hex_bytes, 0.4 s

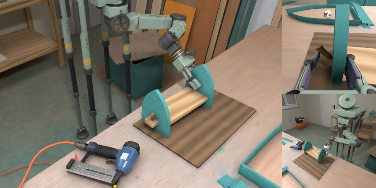R 269 781 1150, 60 59 -54, -67 0 -74, 54. Base. Camera 884, 0 59 80, 100 0 0

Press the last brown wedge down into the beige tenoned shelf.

7FA8427FB7AA7FC83DA63800800800
